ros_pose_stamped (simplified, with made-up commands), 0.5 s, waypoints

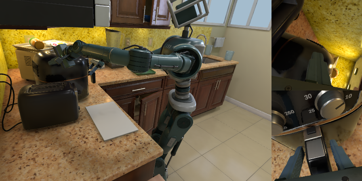R 653 -29 143, 49 55 -68, 72 -70 -5, 52. L 717 297 294, 87 -18 -47, 45 -14 88, 0. Base. Camera 215 1058 549, 7 -90 -42, -99 -11 8
right_pose: {position: {x: 0.6533, y: -0.0288, z: 0.1430}, orientation: {x: -0.847, y: -0.347, z: -0.361, w: 0.178}}
right_gripper: {position: 0.0518}
left_pose: {position: {x: 0.7171, y: 0.2970, z: 0.2941}, orientation: {x: 0.677, y: 0.523, z: 0.334, w: 0.395}}
left_gripper: {position: 0.0000}
base: {forward: 0.0000, left: 0.0000, turn_left: 0.000}

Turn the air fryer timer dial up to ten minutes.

right_pose: {position: {x: 0.6507, y: -0.0536, z: 0.2029}, orientation: {x: -0.728, y: -0.262, z: -0.554, w: 0.308}}
left_pose: {position: {x: 0.5210, y: 0.2682, z: 0.2706}, orientation: {x: 0.768, y: 0.561, z: 0.192, w: 0.240}}
